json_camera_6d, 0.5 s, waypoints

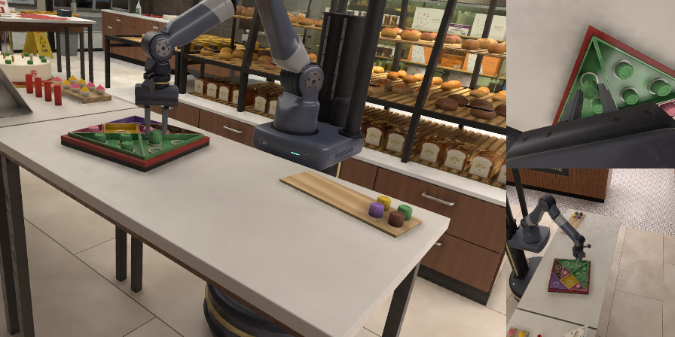R -267 -107 1197, -10 92 37, -97 -1 -26, 32. Base. Camera 1269, 11 -93 -36
{"arm": {"position": [-0.267, -0.107, 1.197], "rotation": [0.234, 0.382, -0.894, -0.967, -0.006, -0.256], "gripper": 0.032}, "base": [0.000, 0.000, 0.000]}

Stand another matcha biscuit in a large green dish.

{"arm": {"position": [-0.264, -0.107, 1.197], "rotation": [0.234, 0.382, -0.894, -0.967, -0.006, -0.255], "gripper": 0.027}, "base": [0.000, 0.000, 0.000]}
